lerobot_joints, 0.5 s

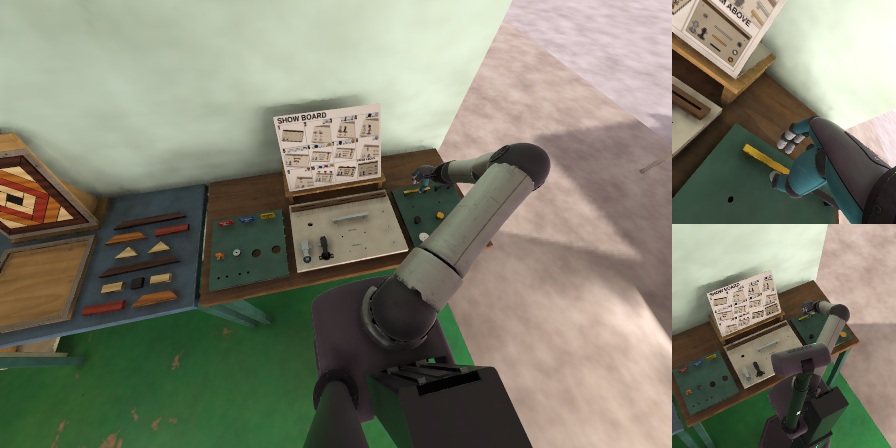R joints 55 71 22 72 30 16 -80, 581 -352 943, 0 0 -100, 100 0 0, 35, tips 15 21 124, 24 71 125, 6 72 125, -10 40 66, -22 39 59. Torso joints 883. Base. Head -12 60. Camera 8 138 1752, 49 -10 -87, -20 -98 0
{"j1.pos": 55.4, "j2.pos": 71.4, "j3.pos": 22.1, "j4.pos": 72.3, "j5.pos": 30.3, "j6.pos": 15.7, "j7.pos": -80.2, "grip.pos": 37, "thumb_x.pos": 14.6, "thumb_y.pos": 21.4, "thumb_z.pos": 124.2, "index_x.pos": 23.6, "index_y.pos": 71.4, "index_z.pos": 124.9, "middle_x.pos": 6.2, "middle_y.pos": 72.1, "middle_z.pos": 125.0, "ring_x.pos": -10.0, "ring_y.pos": 40.2, "ring_z.pos": 65.7, "little_x.pos": -21.7, "little_y.pos": 39.4, "little_z.pos": 59.1, "t1.pos": 882.8, "forward.pos": 0.0, "left.pos": 0.0, "turn_left.pos": 0.0, "pan.pos": -11.5, "tilt.pos": 60.1}

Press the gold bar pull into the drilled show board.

{"j1.pos": 55.4, "j2.pos": 72.9, "j3.pos": 22.2, "j4.pos": 70.3, "j5.pos": 28.5, "j6.pos": 16.3, "j7.pos": -79.0, "grip.pos": 37, "thumb_x.pos": 14.7, "thumb_y.pos": 21.4, "thumb_z.pos": 124.3, "index_x.pos": 23.6, "index_y.pos": 72.1, "index_z.pos": 125.0, "middle_x.pos": 6.3, "middle_y.pos": 72.8, "middle_z.pos": 125.0, "ring_x.pos": -10.0, "ring_y.pos": 40.2, "ring_z.pos": 65.4, "little_x.pos": -21.4, "little_y.pos": 39.4, "little_z.pos": 58.4, "t1.pos": 883.8, "forward.pos": 0.0, "left.pos": 0.0, "turn_left.pos": 0.0, "pan.pos": -11.5, "tilt.pos": 60.1}
